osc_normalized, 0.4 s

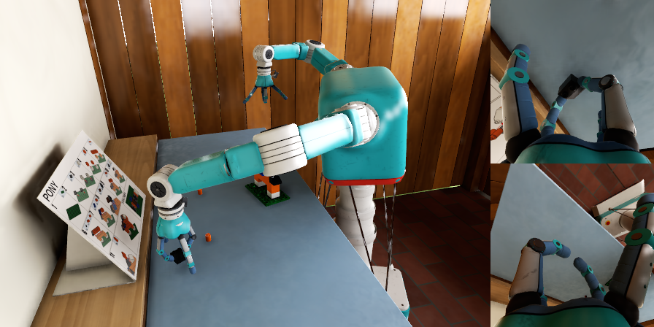R 396 -345 200, 1 0 -100, -29 96 -1, 11, tips 0 -13 111, 96 0 108, 0 12 111, -92 0 112. L 486 533 45, 1 0 -100, -67 -75 0, 26, tips 0 20 121, 78 0 121, 0 -19 122, -78 0 121. Base. Camera 126 1216 651, 21 -88 -43, -98 -21 -5

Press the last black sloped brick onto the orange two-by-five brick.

[0.000, 0.000, 0.000, 0.000, 0.000, 0.000, 0.81, 0.000, 0.000, 0.000, 0.000, 0.000, 0.000, 0.000, 0.000, 0.000, 0.000, 0.000, 0.000, -0.202, -0.606, 0.205, 0.006, -0.005, -0.084, 0.83, 0.000, 0.000, 0.000, 0.000, 0.000, 0.000, 0.000, 0.000, 0.000, 0.000, 0.000, 0.000, 0.000, 0.000, 0.000]
